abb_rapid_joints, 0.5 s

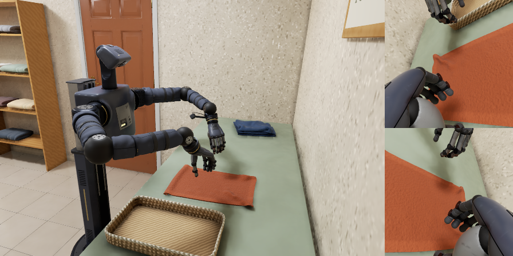R joints 88 50 -91 101 95 -49 -17, 556 -137 146, 8 0 -100, 43 90 3, 47, tips 15 16 124, 21 78 125, 4 78 125, -13 78 121, -27 80 109. L joints 88 49 -93 100 93 -47 -14, 558 129 137, 8 0 -100, -46 89 -3, 47, tips 15 -16 125, 21 -78 126, 4 -78 125, -13 -78 122, -27 -80 109. Torso joints 660. Base. Camera 780 -1121 691, -25 91 -33, 96 27 2
T_ROB_R: MoveAbsJ [87.5,50.0,-90.6,100.8,94.7,-49.2,-17.5], vmax, fine, tool0;
T_ROB_R: g_MoveTo 47.2;
T_ROB_R: Set_thumb [15.2,15.8,124.2];
T_ROB_R: Set_index [21.0,77.9,125.4];
T_ROB_R: Set_middle [4.1,78.2,124.9];
T_ROB_R: Set_ring [-12.7,78.4,121.3];
T_ROB_R: Set_little [-27.3,80.1,109.1];
T_ROB_L: MoveAbsJ [88.3,48.7,-93.2,100.5,93.3,-47.0,-14.5], vmax, fine, tool0;
T_ROB_L: g_MoveTo 47.2;
T_ROB_L: Set_thumb [15.1,-15.5,124.6];
T_ROB_L: Set_index [21.1,-77.7,125.5];
T_ROB_L: Set_middle [4.0,-77.6,125.2];
T_ROB_L: Set_ring [-12.7,-78.3,121.6];
T_ROB_L: Set_little [-27.2,-79.9,109.4];
Set_torso [659.9];
Set_base [0.0,0.0,0.0];

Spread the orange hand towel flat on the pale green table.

T_ROB_R: MoveAbsJ [86.0,56.3,-91.0,114.7,92.1,-49.9,-12.0], vmax, fine, tool0;
T_ROB_R: g_MoveTo 47.1;
T_ROB_R: Set_thumb [15.1,15.3,124.0];
T_ROB_R: Set_middle [4.1,79.0,125.0];
T_ROB_R: Set_little [-27.6,79.8,109.5];
T_ROB_L: MoveAbsJ [87.6,57.0,-95.1,117.5,85.9,-46.4,-2.6], vmax, fine, tool0;
T_ROB_L: g_MoveTo 47.1;
T_ROB_L: Set_thumb [15.1,-15.6,124.6];
T_ROB_L: Set_index [21.1,-78.4,125.3];
T_ROB_L: Set_middle [4.1,-78.2,125.3];
T_ROB_L: Set_ring [-12.6,-78.3,121.6];
T_ROB_L: Set_little [-27.1,-80.1,109.4];
Set_torso [663.9];
